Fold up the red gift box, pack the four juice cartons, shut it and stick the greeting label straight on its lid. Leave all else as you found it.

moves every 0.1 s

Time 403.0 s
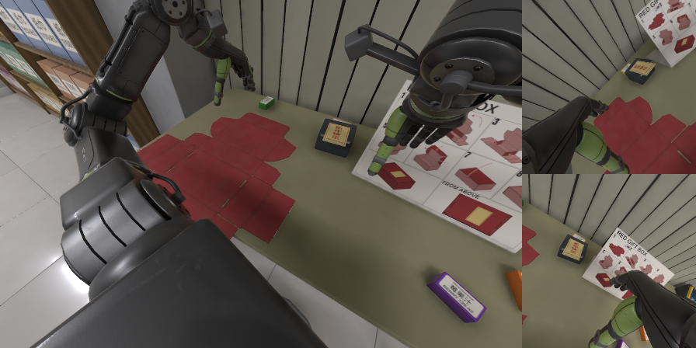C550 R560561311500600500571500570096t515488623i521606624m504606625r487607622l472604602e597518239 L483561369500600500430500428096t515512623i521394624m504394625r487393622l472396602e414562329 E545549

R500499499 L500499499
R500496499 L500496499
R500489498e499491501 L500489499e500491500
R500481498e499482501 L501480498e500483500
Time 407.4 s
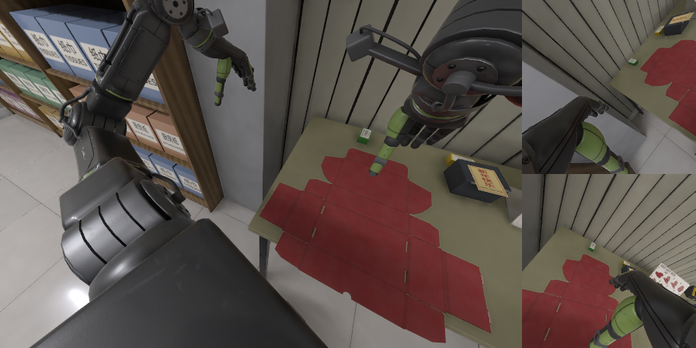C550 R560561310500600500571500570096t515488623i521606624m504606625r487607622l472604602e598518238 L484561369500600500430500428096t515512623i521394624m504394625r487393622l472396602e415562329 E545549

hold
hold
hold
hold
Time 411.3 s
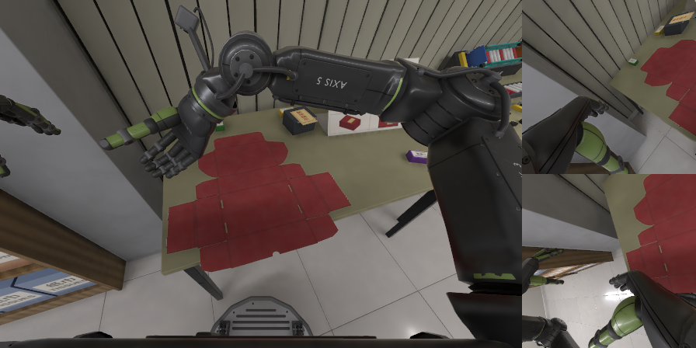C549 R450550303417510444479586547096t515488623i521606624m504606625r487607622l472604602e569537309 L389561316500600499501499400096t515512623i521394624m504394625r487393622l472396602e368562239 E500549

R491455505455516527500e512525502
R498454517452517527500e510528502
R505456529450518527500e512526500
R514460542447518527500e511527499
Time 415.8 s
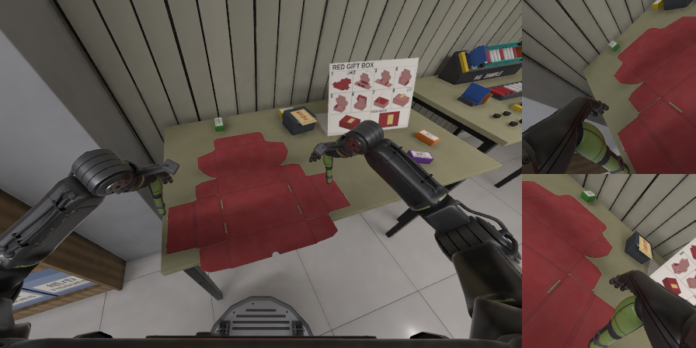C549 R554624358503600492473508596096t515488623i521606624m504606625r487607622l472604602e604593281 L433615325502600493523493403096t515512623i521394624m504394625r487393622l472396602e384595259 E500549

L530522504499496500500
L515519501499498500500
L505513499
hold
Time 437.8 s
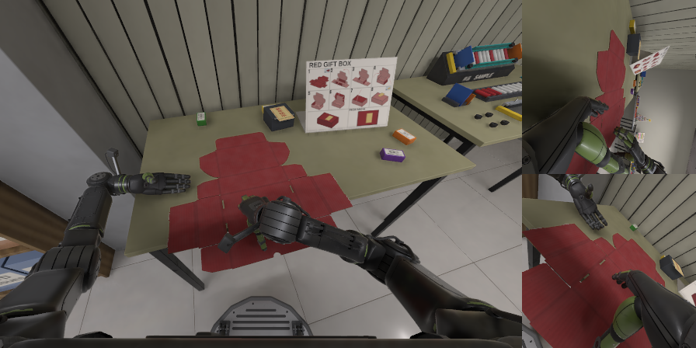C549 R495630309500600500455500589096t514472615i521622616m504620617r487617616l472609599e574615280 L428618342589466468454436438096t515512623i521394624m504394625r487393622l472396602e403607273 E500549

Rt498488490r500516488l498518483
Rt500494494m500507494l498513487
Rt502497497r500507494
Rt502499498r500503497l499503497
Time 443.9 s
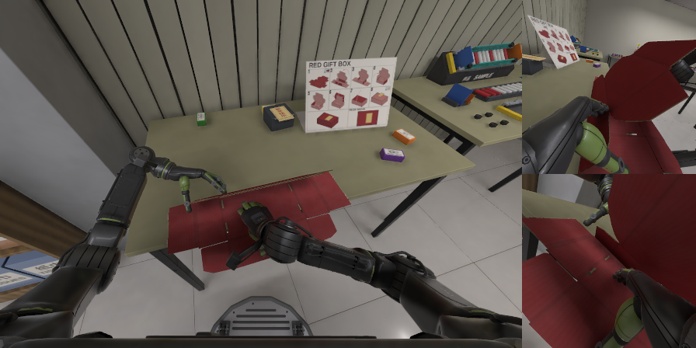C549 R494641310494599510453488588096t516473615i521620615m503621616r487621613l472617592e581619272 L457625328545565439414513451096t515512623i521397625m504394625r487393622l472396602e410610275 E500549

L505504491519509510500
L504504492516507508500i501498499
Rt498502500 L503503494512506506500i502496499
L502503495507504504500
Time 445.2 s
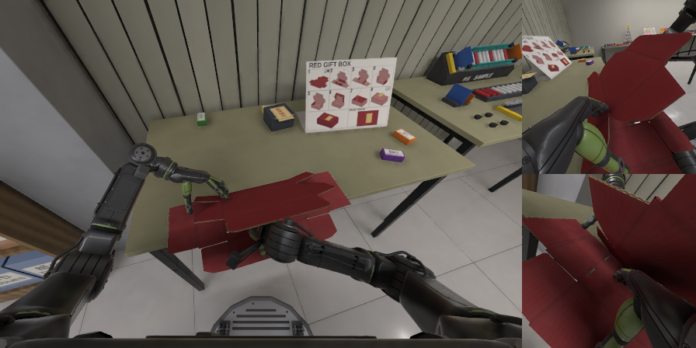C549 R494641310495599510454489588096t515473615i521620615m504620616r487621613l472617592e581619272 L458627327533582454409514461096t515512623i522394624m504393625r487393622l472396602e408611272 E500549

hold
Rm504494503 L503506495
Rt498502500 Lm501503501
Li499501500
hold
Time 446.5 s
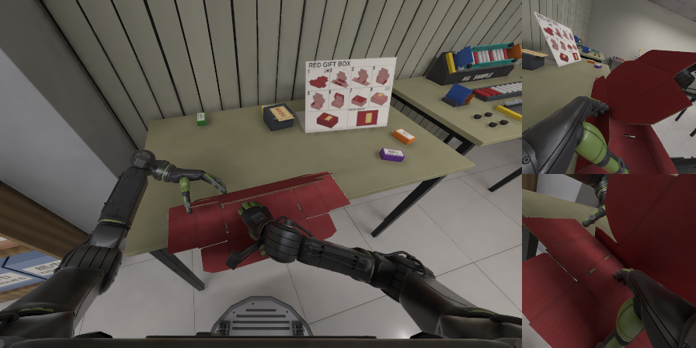C549 R494641310494599510454489588096t515474614i521620615m504621617r487621613l472617592e580619272 L457625329554552434419512443096t515513623i521394624m505394626r487393622l472396602e411611275 E500549

L496497509476488492500m499502500
Rt498502501 L497497509476489493500
L497496510476489494500
L497496510475489495500m499501500
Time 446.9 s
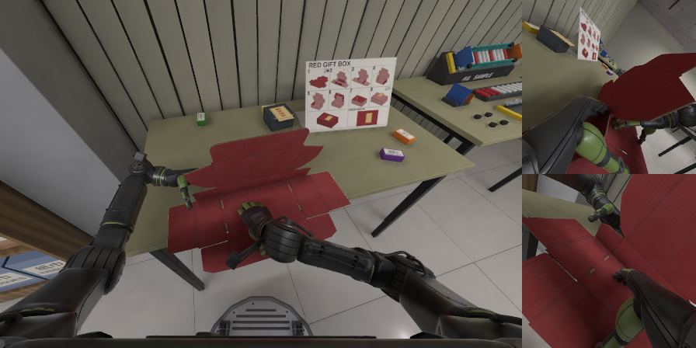C549 R494641310494599510454488588096t515473615i521620615m504621617r487621613l472617592e580619272 L456623333571520432431497428096t515512623i521394624m505395626r487393622l472396602e413612275 E500549

L498497511475489495500m499501500
L499497513475490496500
L499498514474491497500m499500500
L496498512476492498500
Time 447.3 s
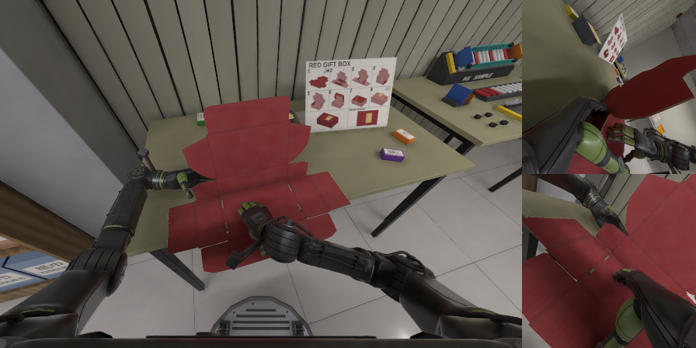C549 R494641310494599510454488588096t515473615i521620615m504621617r487621613l472617592e581619272 L456620339581490442442472424096t515512623i521394624m504395626r487393622l472396602e414613274 E500549

R501509498m502493503 L491498509479492498500m500498499
R501503498 L479499502486495499500
R501494498498499499500 L467499494493498499500
R501484498500499500500 L456499488499500500500
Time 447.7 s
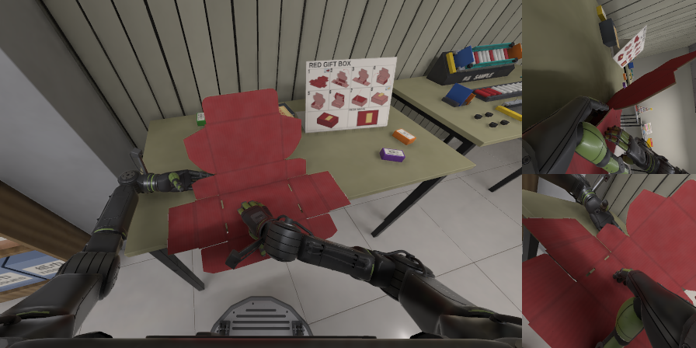C549 R494640309495599509453490588096t515474615i521620615m506617619r487621613l472617592e580618272 L447620340585476453447456427096t515512623i521394624m504394625r487393622l472396602e410612272 E500549

R501475499t498502501m500497500 L452500484504501501500
R501477499501500500500m498504498 L460498484510502502500
R501485499t501499500m498506497e498495508 L474497486516504503500
R501493499t502498499 L488496488522506504500
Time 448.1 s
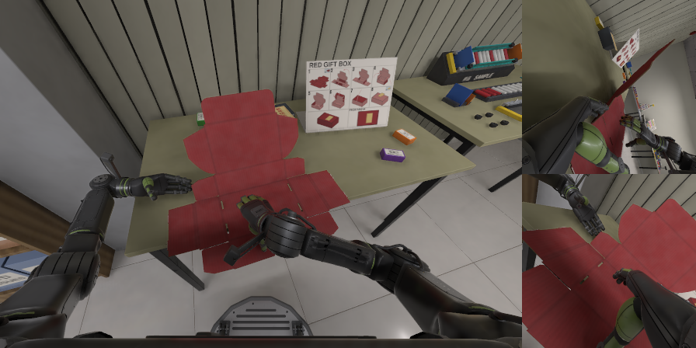C549 R495631309495599510453489588096t513476616i521620615m505617618r487621613l472617592e579616276 L430620333584485448446465423096t515512623i521394624m504393625r487393622l472396602e403608271 E500549

L496495490525507505500
Rm500501500 L499495490526507506500
L499495490526506506500e488495493
L499496489526506505500e486494491
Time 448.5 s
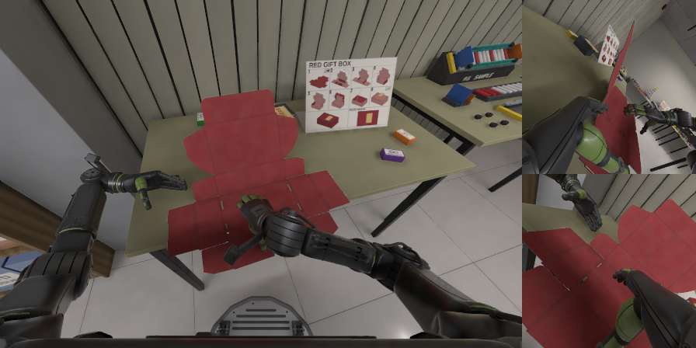C549 R495631309495599510453489588096t515474615i521620615m504620617r487621613l472617592e579616276 L428619329578515439440491421096t515512623i521394624m504393625r487393622l472396602e399606269 E500549

L499496489526507505500e490497491
L500495489526507506500
L500495489526506506500e488497487
R501499499501500501500 L499495488526506505500e486495484
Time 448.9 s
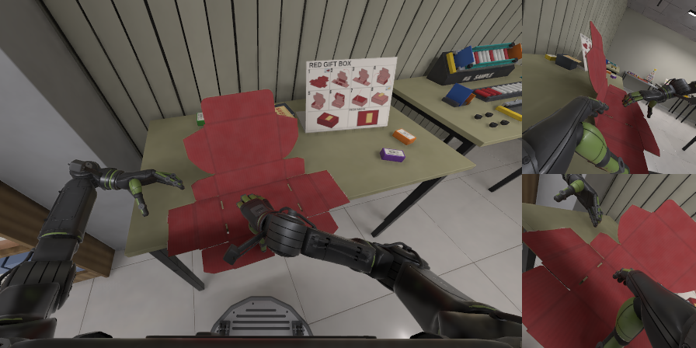C549 R495631309495599510453489588096t515474615i521620615m504620617r487621613l472617592e579616276 L427619325569546444431516429096t515512623i521394624m504393625r487393622l472396602e395605264 E500549

L499496488526506505500
R501499499500500500500 L500496490522505504500
L500497492516504503500
L500498495509502502500
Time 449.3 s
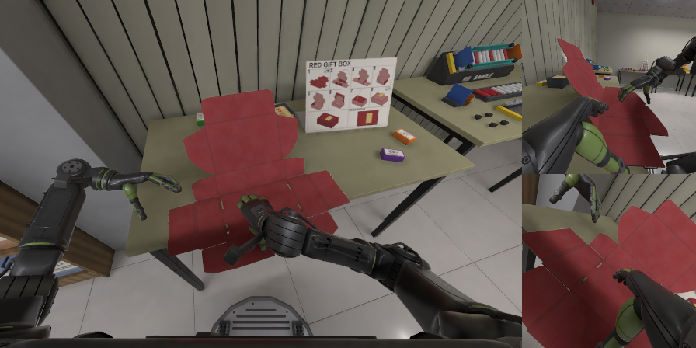C549 R495631309494599510453488588096t515474615i521620615m504620617r487621613l472617592e579616276 L426618321561567457424532443096t515512623i521394624m504393625r487393622l472396602e391605258 E500549

L501499498503501501500
L501499499
hold
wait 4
L502499499
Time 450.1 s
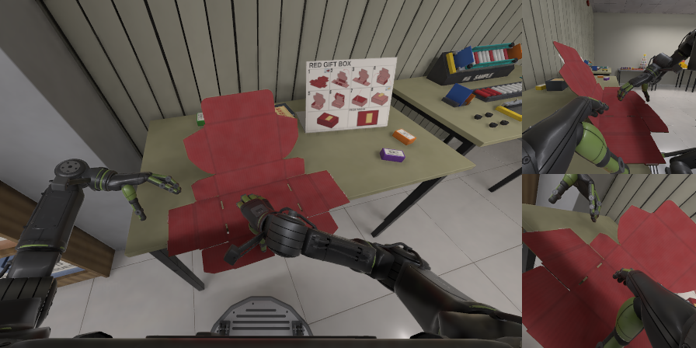C549 R495631309494599510453488588096t515474615i521620615m504620617r487621613l472617592e579616276 L426619321560568458424533445096t515512623i521394624m504393625r487393622l472396602e391605258 E500549

hold
hold
hold
B497496504
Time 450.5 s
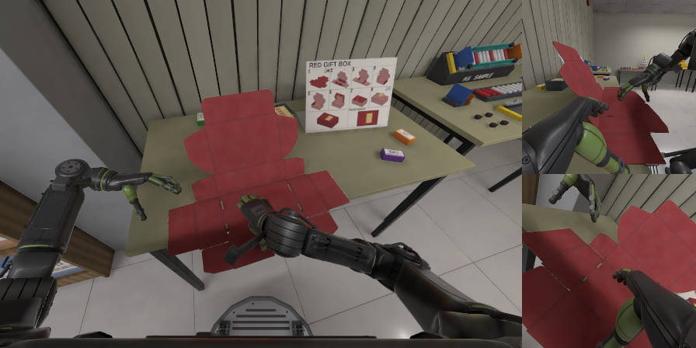C549 R495631309494599510453488588096t515474615i521620615m504620617r487621613l472617592e579616276 L426619321560568458424533444096t515512623i521394624m504393625r487393622l472396602e391605258 E500549

B490485512
L502497498 B482472523
B476461532
B472454537
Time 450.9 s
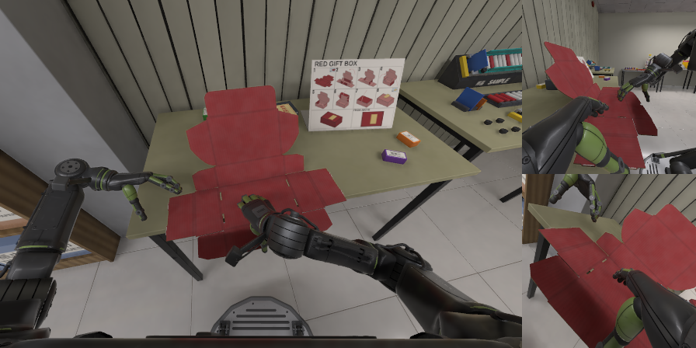C549 R496631309494599510453488588096t515474615i521620615m504620617r487621613l472617592e579616276 L427618320560568458424533445096t515512623i521394624m504393625r487393622l472396602e390605260 E500549

B471452538
B473456536
B478464531
B484474522
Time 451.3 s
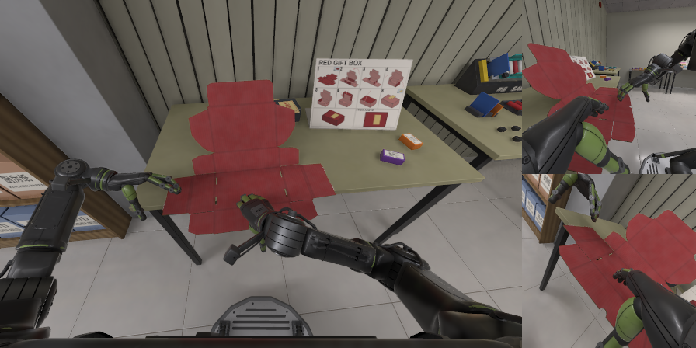C549 R494631310494599511453488588096t515474615i521620615m504620617r487621613l472617592e577616277 L426618321560568458424533445096t515512623i521394624m504393625r487393622l472396602e389605261 E500549

B492486512
hold
hold
hold
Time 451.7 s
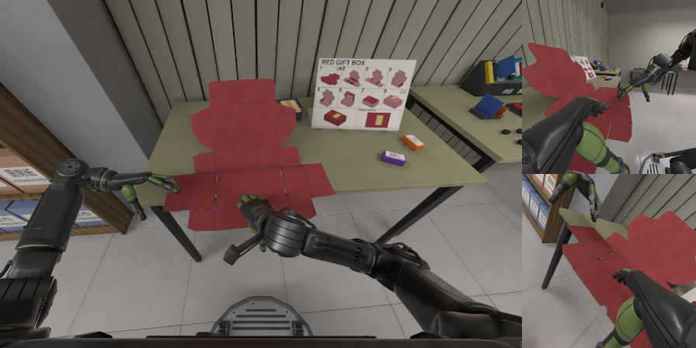C549 R495631309495599510453488588096t515474615i521620615m504620617r487621613l472617592e579616276 L426619321560568458424533444096t515512623i521394624m504393625r487393622l472396602e391605257 E500549

hold
hold
hold
hold
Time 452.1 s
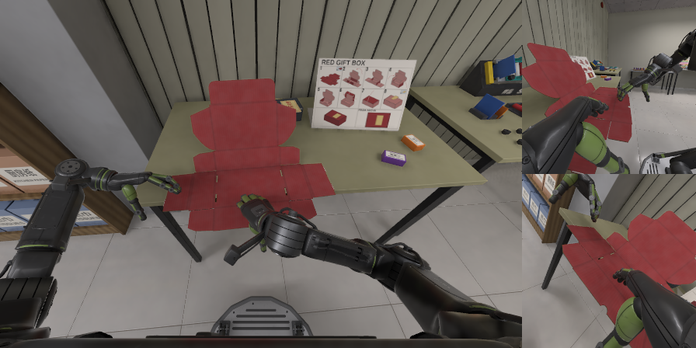C549 R495631309494599510453488588096t515474615i521620615m504620617r487621613l472617592e579616276 L426618321560568458424533445096t515512623i521394624m504393625r487393622l472396602e391605258 E500549

hold
hold
R502498500501500501500t500501501i500499501m500499501r500499501l500499501 L503499500501500501500t500497501m500502501r500501500l500501500
R508494505505502503500t500509506i500488508m500488508r500488508l500489509 L512499505504502504500t500483501i500511501m500513500r500512500l500509505
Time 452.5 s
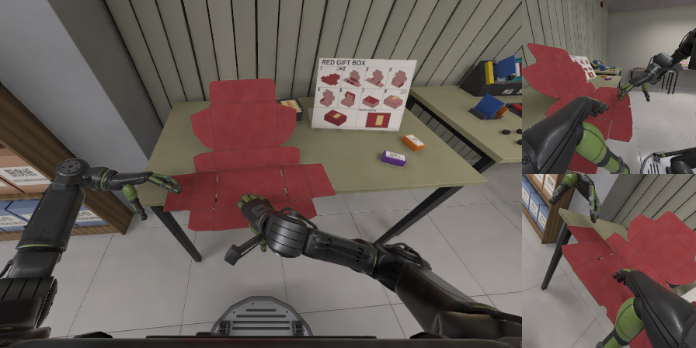C549 R495630310493599512454486588096t515474615i521619616m504619617r487620613l472617593e580616276 L427619321559570459423533445096t515511623i521395624m504395625r487394622l472397603e391605258 E500549

R515491512511504505500t500512507 L523500510508504508500t500484501l500508504
R522488519517505508500m500489507r500489507l500490508 L536501518513506514500i500513500m500511500r500512500
R525488521522505511500t500506503i500494503m500495502 L546502523517508518500i500504500m500505500r500505500l501504502
R520497512524501513500t500504502m500499500 L551503525519509520500t500499500i500501500m500501500r500505500l500503501
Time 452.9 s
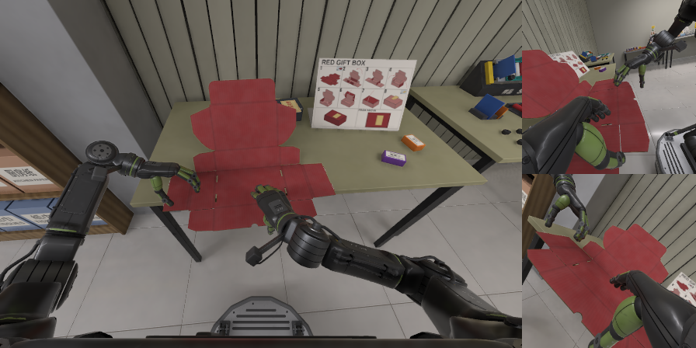C549 R504625319482590539463457583096t515486622i521607624m504607625r488608622l472604602e591615268 L443621331537588470411524460073t515496624i521408625m504408625r488408622l473407608e396605266 E500549

R513508500524497513500t500508503i500495502m500498500r500499500 L550503524518508519500i500502500m500503500
R508514493522495512500t500501501i500501500m500499500e526501454 L545503522517507517500
R504515490520494511500e515504453 L540503520516506515500
R503516491518494510500e504508453 L537505517514506513500
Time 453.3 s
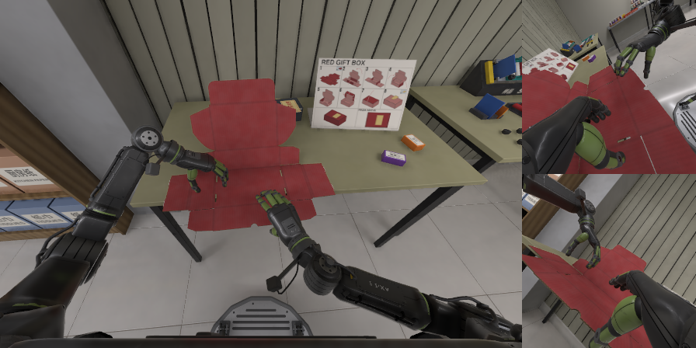C549 R506631317464569563468427561096t515488623i521604625m504606625r488607621l472603603e602616248 L460624342510599490404507475070t515496624i521410625m504410625r488410622l472409608e405604278 E500549

R503517495515495508500e499508464 L532508513510505510500l500501500
R502518498514495507500e498504482 L529510510508503508500
R500515503512495506500e498501499 L527514508506502505500l500499500
R499509510508496504500e497501511 L523521504l500499500
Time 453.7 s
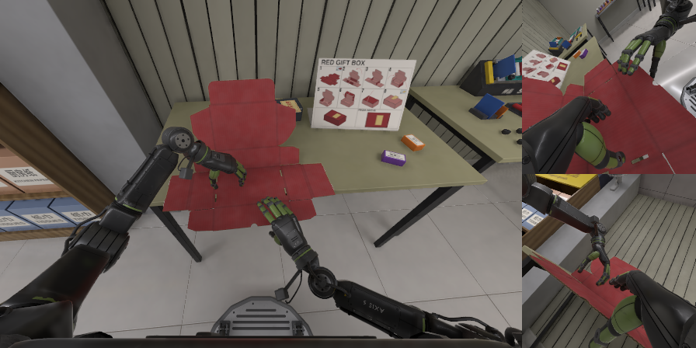C549 R506637318453552571471415543096t515487623i521605625m504606625r488607621l472603603e602618239 L472630347499600500402499480070t515496624i521410625m504410625r488410622l472408608e413604284 E500549

R499504514504499503500e496501513 L517523502
R498500511e496501509 L508520500
R498498506e498501504 L502515499
L499512499
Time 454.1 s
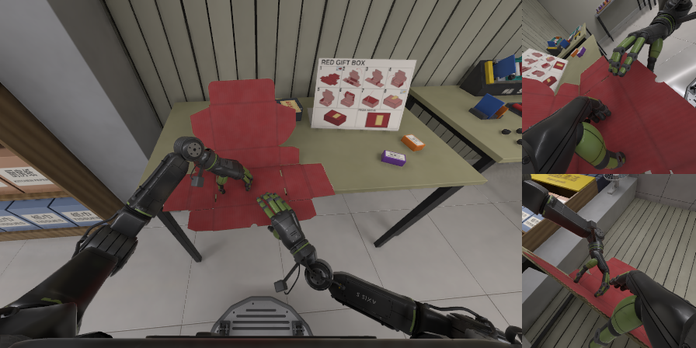C549 R505638323452550572473413542096t515487623i521605625m504606625r488607621l472603603e600619244 L476637348500600500402500480070t516496624i521411625m504412625r488410622l472409608e417607284 E500549

L498512498500500501500
Lt499499500
L498512499
R500499501 Lt499499501m500498501
hold
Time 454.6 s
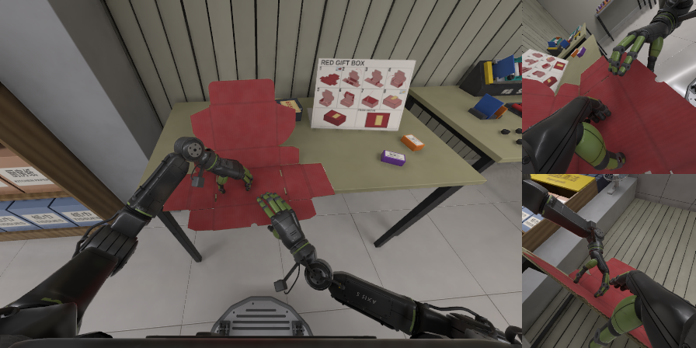C549 R505638323452550572473413542096t515487623i521605625m504606625r488607621l472603603e600619244 L476637348499600501402500480070t515497624i521411625m504412625r488410622l472409608e417607284 E500549

R500498501 Lt499498501
R500494500
R500487500 Lm500497501
R499480502499500499500
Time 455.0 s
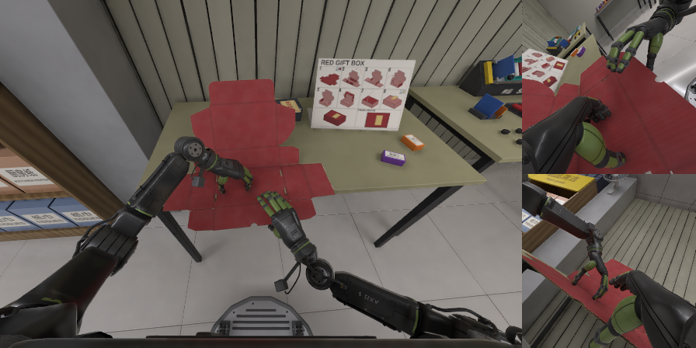C549 R505635323452550572473413542096t515487623i521605625m504606625r488607621l472603603e601618243 L476637348499600501402499479070t515496625i521411625m504412625r488410622l472409608e417607284 E500549

R498475506497501498500 Li500499501
R497471511494502496500 Lt499498500m499496501
R496471517491503495500t500503501e503490533
R494477521488504493500t499505502e503483550 Lt499499500m500498501
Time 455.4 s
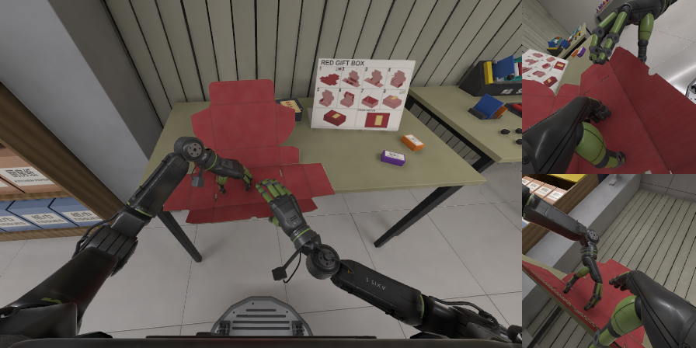C549 R505623327457558569470419550096t515483621i521605625m504606625r488607621l472603603e602617250 L476637348499600501402500479070t515496625i521411626m504411625r488410622l472409608e417607285 E500549

R494483523485505491500t500507503e496482554 Lt500495500i500502500m500501500
R493487527482506490500t500508503e488482556 Lt500490500i500504500m500502500
R492491531481506489500t500509502 Lt500488500i500505500m500502500
R492495534480506489500t501508502 Lt500490500
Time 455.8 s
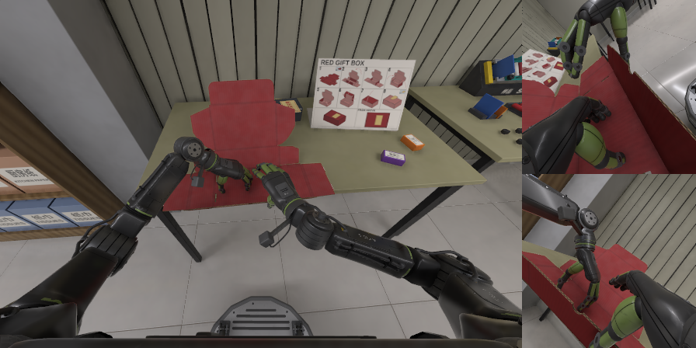C549 R503618337472579555465438570096t513486622i521605625m504606625r488607621l472603603e597609273 L476637348500600501402500480070t515496624i521411626m504412625r488410622l472409608e417607284 E500549

R493501533480507490500t502508502 Lt500492500i500503500m500501500
R494507531480507491500 Lt500495500i500502500
R496513527479507492500 Lt500496500i500501500m500499500
R498521519480508492500t503508503 Lt500497500
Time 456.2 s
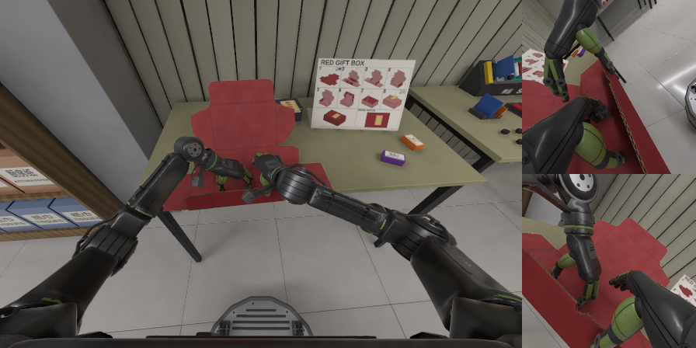C549 R501621348488595529466468588096t513487622i521605625m504606625r488607621l472603603e586602289 L476637348499600501402500479068t515495624i521411625m504412625r488410622l472409608e417607284 E500549

R499528510482508493500t504507503 Lt500498500i500501500
R502529501484507494500e486499507 Li500501500
R505524494486505496500 Li500501500
R509517488490504497500 Lt500499500
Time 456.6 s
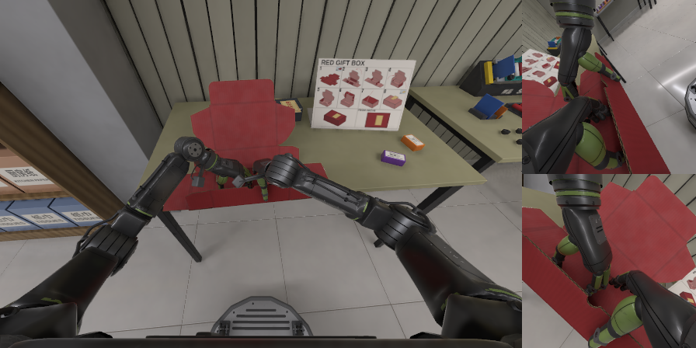C549 R502631347498600505472494596096t517492624i521605625m504606625r488607621l472603603e579600293 L476637348499600501402500480069t516495624i521411625m504412625r488410622l472409608e417607284 E500549

R511512484493503498500
R510508482496502498500t500501500 Lt499499501
R508506483495502498500t499499500
R505504487493501498500t498498499
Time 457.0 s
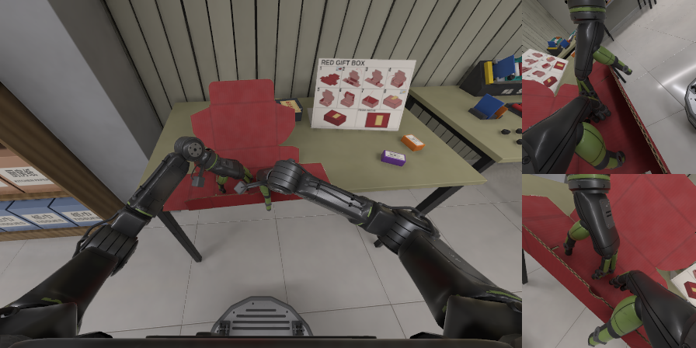C549 R505634339501600497474503596096t518493625i521605625m504606625r488607621l472603603e581602291 L476637348499600501402499480069t516495624i521411625m504412625r488410622l472409608e417607284 E500549

R503504492491501498500t498497499
R502505498491501498500t498497499
R501506501492501498500t498497499
R501508501t498498499
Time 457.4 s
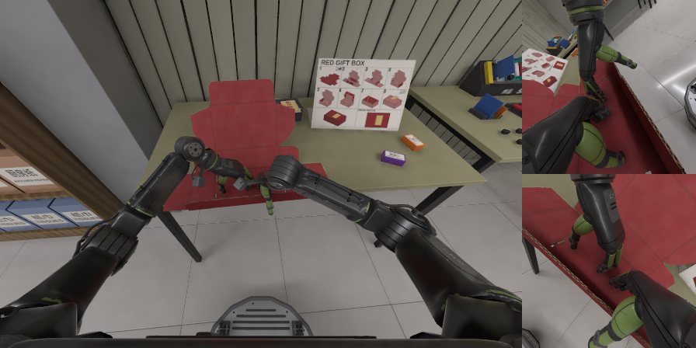C549 R506634336503599486474515596096t516489623i521605625m504606625r488607621l472603603e579601293 L476637348499600501402499479068t515495624i521411625m504412625r488410622l472409608e417607284 E500549

R501510501m500501501
R501510500497500499500t499499499
R502510500
Li501500500
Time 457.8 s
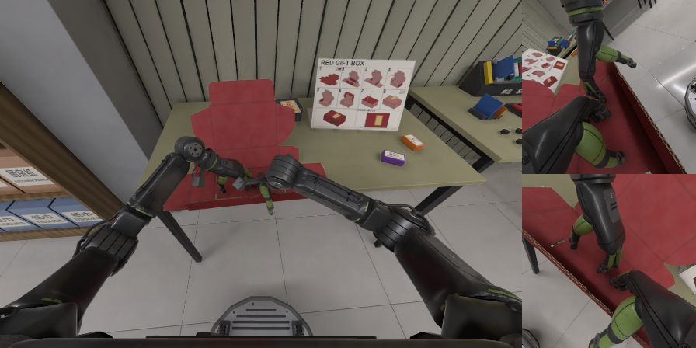C549 R505635337503599487474514596096t514487622i521605625m504605624r488607621l472603603e579601293 L476637348499600501402499479068t515495624i520411625m504412625r488410622l472409608e417607285 E500549

Rt500501501m500503502
R502511500t500503501
R502512500t501504501
R502514500t501505501m500504501
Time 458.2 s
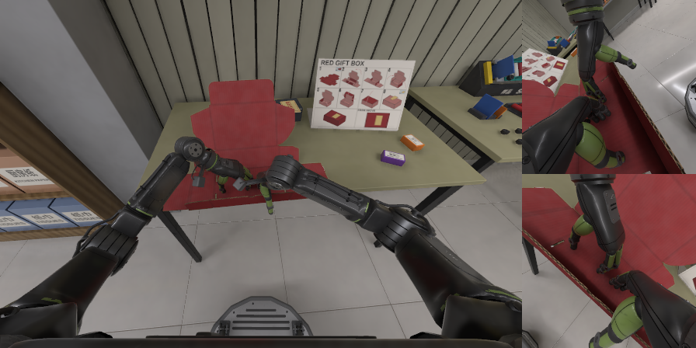C549 R505635337503599488474513596096t515490623i521605625m504604625r488607621l472603603e579601293 L476637348499600501402499479069t515495624i521411625m504412625r488410622l472409608e417607285 E500549

Rm500505501
Rt500503501
Rm500506500
Rt500501500
R502514500m501507500
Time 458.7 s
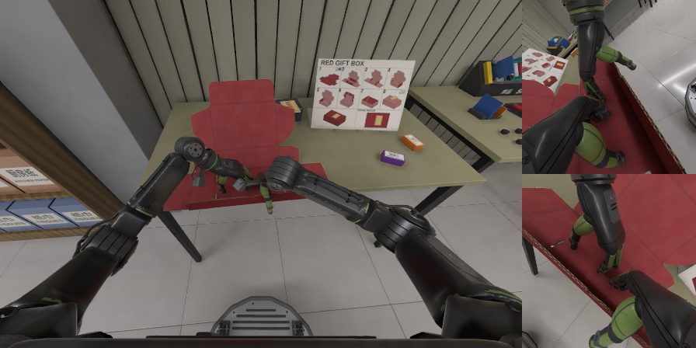C549 R505635337503599488474512596096t515492623i521605625m504604625r488607621l472603603e579602293 L476637349499600501402499479069t515495624i521411625m504412625r488410622l472409608e417607285 E500549

R502515500
Rm501507501
Rm501508501
hold
Rm501509500 L498508499
L498501499
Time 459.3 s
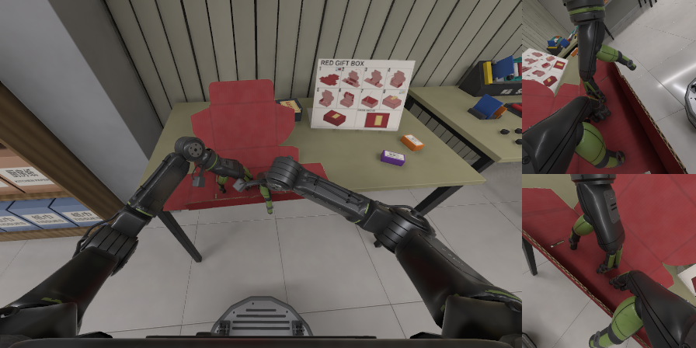C549 R505635337503599489474512596096t516492623i521605625m504604626r488607621l472603603e579602293 L476637348498600501402499479068t515494625i521411625m503411625r488410622l472409608e417607285 E500549

Rm501510500 L496491499498500500500
L494478500499498499500t501501500
Rm501509500 L486475501498491499500
L473483501496483499500
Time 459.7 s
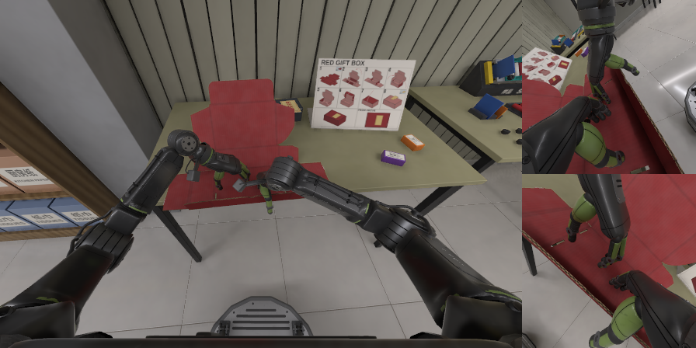C549 R505635337503599489474512596096t516492623i521605625m504606625r488607621l472603603e579602292 L473630347499600499404499473068t515495625i521411625m504411625r488410622l472409608e414605285 E500549

Rm501510500 L463491502494476498500
L458495503494473497500
Rm501510500 L457496502494472497500
Rm501510499 L457496502493472497500
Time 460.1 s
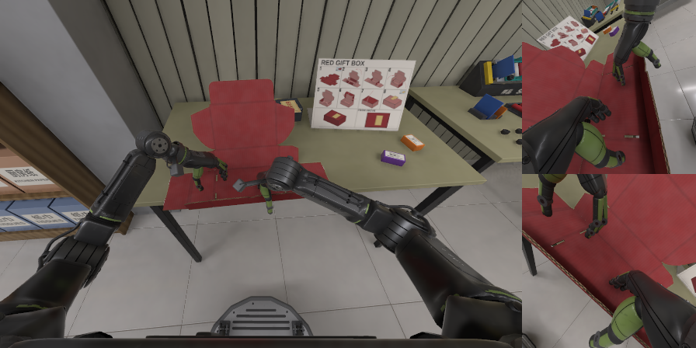C549 R505635337503599489474512596096t516492623i521605625m504606626r488607621l472603603e580602292 L456626347505600491421499438069t515495625i521411625m504411625r488410622l472409608e404605277 E500549

L458496503493472497500
L457496503494472498500
L459496504494472498500
Rm501505500 L464496506494472496500
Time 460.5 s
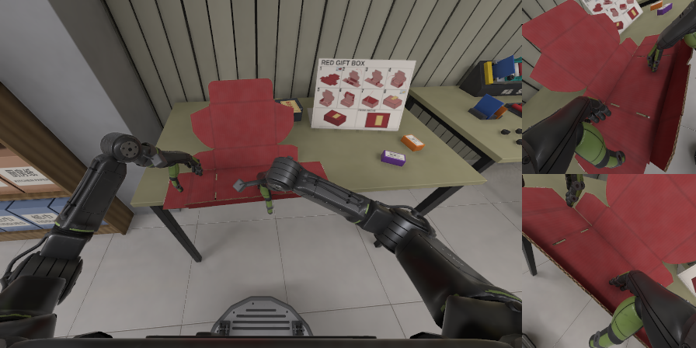C549 R505635337503599489474512596096t516492623i521605625m504610624r488607621l472603603e580602292 L437624348514598487454494411069t515495625i521411625m504411625r488410622l472409608e396604269 E500549

Rm501504501 L473498512494473494500
L484500520495474492500
Rm501502501 L492502530497477492500
R503515499 L495503540498483494500
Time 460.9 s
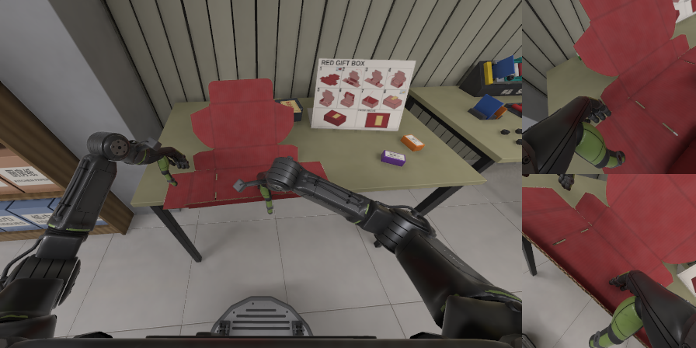C549 R505635337503599489474511596096t516492623i521605625m504610624r488607621l472603603e580602292 L429623356530595489491491401069t515495625i521411625m504411625r488410622l472409608e397605270 E500549

Rm501501502 L502506543499490496500
Rm502500502 L513508539
L521509528
Rm502499502 L525507515i500499500
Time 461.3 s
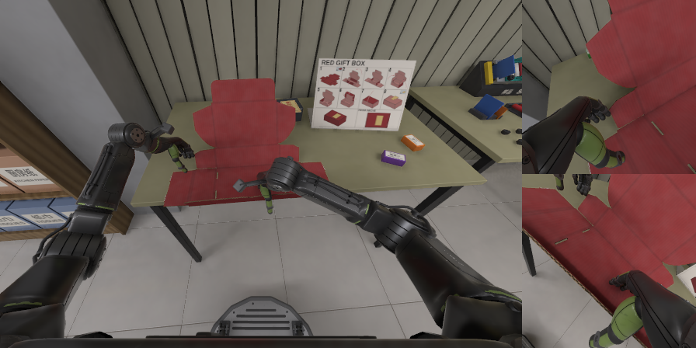C549 R506635337503599489475511596096t516492623i521605625m503612624r488607621l472603603e580602292 L432626371535593491501490401069t515495625i519411625m504411625r488410622l472409608e406603281 E500549

Rm503497503 L523505504t500501500i502500501
Rm504494503 L515503499i502501501
Rm505491503 Li503502501
Rm505489503 L501500500
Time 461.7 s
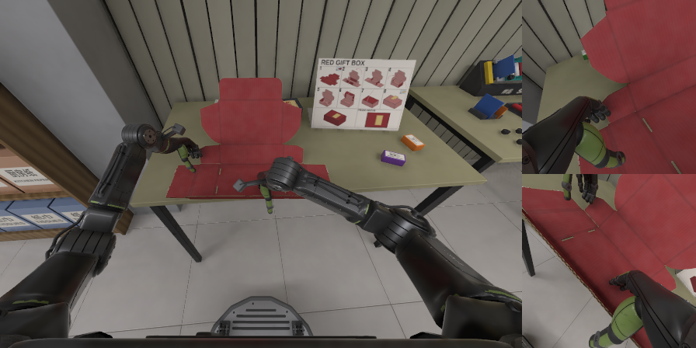C549 R505635338503599490475511596096t516492623i521605625m502615624r488607621l472603603e579602292 L437628372535593491500490400070t515495625i521410626m504411625r488410622l472409608e408604282 E500549

Rm505487504
R501515496m505486504
Rm506484504
Rm506483504 L499500501
